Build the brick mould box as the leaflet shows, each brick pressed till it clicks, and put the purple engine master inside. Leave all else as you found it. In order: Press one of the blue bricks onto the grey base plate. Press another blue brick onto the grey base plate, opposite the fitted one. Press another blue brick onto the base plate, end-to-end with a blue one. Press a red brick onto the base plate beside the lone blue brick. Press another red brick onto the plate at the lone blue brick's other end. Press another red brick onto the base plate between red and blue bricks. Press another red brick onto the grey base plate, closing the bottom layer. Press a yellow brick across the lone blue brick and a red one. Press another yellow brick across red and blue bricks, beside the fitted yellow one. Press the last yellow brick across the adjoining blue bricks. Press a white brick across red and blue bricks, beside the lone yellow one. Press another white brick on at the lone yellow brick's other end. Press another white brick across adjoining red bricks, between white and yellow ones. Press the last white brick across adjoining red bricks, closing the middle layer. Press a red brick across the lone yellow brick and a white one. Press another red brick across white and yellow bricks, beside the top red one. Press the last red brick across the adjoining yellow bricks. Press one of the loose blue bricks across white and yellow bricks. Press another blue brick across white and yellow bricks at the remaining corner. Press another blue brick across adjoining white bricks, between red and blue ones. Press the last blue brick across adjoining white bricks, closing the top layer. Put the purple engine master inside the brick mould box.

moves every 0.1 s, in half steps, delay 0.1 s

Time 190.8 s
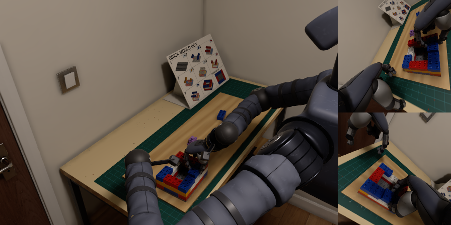C533 R515686445500600501418500558026t515526624i523566625m507567625r490542556l478542551e583646495 L473681423500600500513500401076t515499624i524408626m506408625r490460566l478461560e490626321

R501514501
R500512500499500501500
R501506501
R501504501
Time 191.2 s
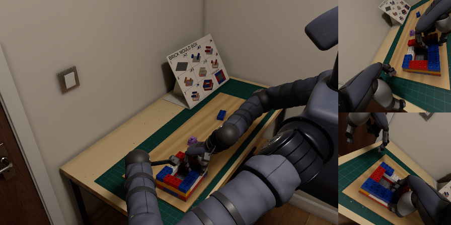C533 R515688445499600500418500558026t515526624i523566625m507567625r490542556l478542551e584648496 L473681423500600500513500401076t515499624i524408626m506408625r490460566l478461560e490626321

hold
hold
R501516501
R501528501e503504500
R501534501
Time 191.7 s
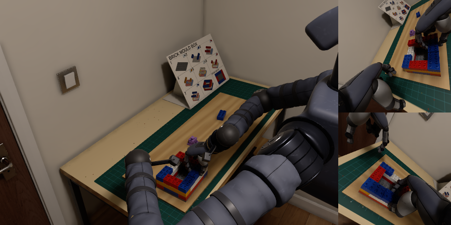C533 R515688445499600500418499558025t515526624i523566625m507566625r490542556l478542551e584647496 L473681423500600500513500401076t515499624i524408626m506408625r490460566l478461560e490626321

R501540501
R500536503
R500530503
hold
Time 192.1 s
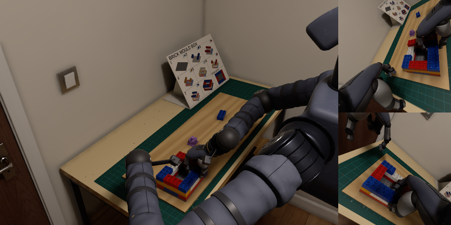C533 R515691445498600500418499558025t514525624i523565625m507566624r490542556l478542551e585648496 L473681423500600500513500401076t515499624i524408626m506408625r490460566l478461560e490626321

R501524501
hold
hold
R501508501t502516496i499492498m499493498
R501500501t500499500i500499500m500499500
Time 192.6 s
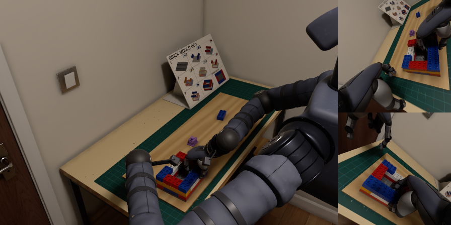C533 R515692445498600500418499558025t514525624i523565625m507566624r490542556l478542551e585649495 L473681423500600500513500401076t515499624i524408626m506408625r490460566l478461560e490626321

R501498501t500498500i500501500m500501500
R501496501t500498500i500503500m500503500
R503484500t500498500i500504500m500504500
R501468501t500493500i500508500m500508500r500499502l500499501
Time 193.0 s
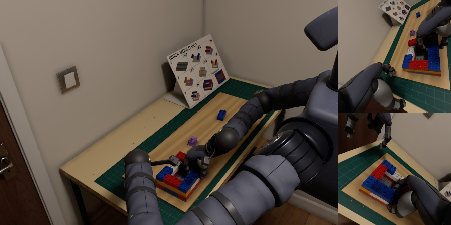C533 R516691445500600500418500558032t514522624i523569625m507569625r490542556l478542551e585648496 L473681423500600500513500401076t515499624i524408626m506408625r490460566l478461560e490626321

R503450511t500492500i500509500m500509500r500497503l501497503
R507444522500498500500t501494500r500499506l500499504e500470524
R517462544t501498500r500499504l500499503
R525484568501496499500m499501501r500500503l501499506
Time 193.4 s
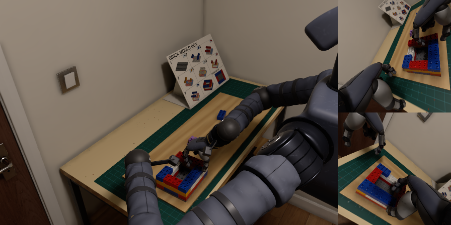C533 R517681448499600500418499557047t515515624i523577625m507578625r490540560l478540554e586643501 L472681423500600500513500401076t515499624i524408626m506408625r490460566l478461560e490626321

R535496593500494500500r500500502
R542500612500494500500r500500502e599478575
R549502629499492499500r500500502e618466575
R551500639499492499500r500500502l500500501e630460567
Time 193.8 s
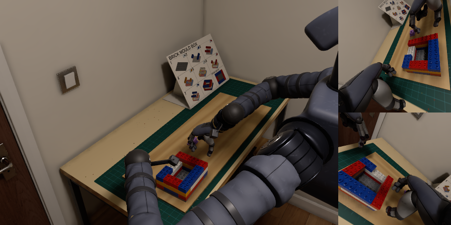C533 R525680470500600500416500554048t515515624i523578625m506578626r490540564l479539559e607638516 L473681423500600500513500401076t515499624i524408626m506408625r490460566l478461560e490626321

R552500643500492500500r500500502e632458553
R552500643500492500500e627456538
R554500644500492500500e619456523
R554500644500492500500e607456512
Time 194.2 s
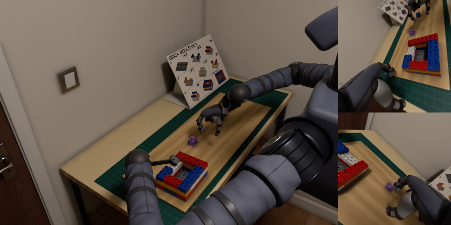C533 R538681505500600500412500547048t515515624i523578625m506578626r490540566l479539560e634629525 L473681423500600500513500401076t515499624i524408626m506408625r490460566l478461560e490626321

R552500643500492500500e592460504
R551500641500492500500e575464500
R548500633500492500500e556472497
R544504622501494501500e538480496
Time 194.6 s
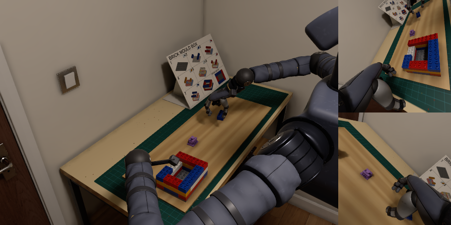C533 R547681532500600500409501542048t515515624i523578625m506578626r490540566l479539560e651621525 L473681423500600500513500401076t515499624i524408626m506408625r490460566l478461560e490626321

R537528600501494501500
R529554576
R519564551
R510558531500498500500
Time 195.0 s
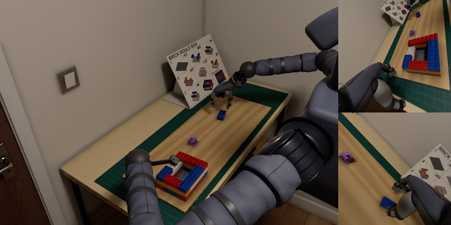C533 R555690553500600500408500539048t515515624i523578625m506578626r490540566l479539560e653622524 L473681423500600500513500401076t515499624i524408626m506408625r490460566l478461560e490626321

R506534514
R503512503
hold
hold
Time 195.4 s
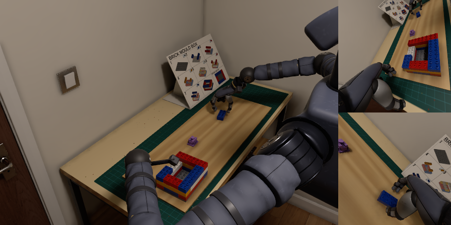C533 R556694555500600499408500538048t515515624i523578625m506578626r490540566l479539560e652624524 L473681423500600500513500401076t515499624i524408626m506408625r490460566l478461560e490626321

R499516499t500505500i501496500m500495500
R500530500501500499500i501495500m500494500
R500528500t500505500i500495500m500494500
R500516500t500505500i500494500m500494500
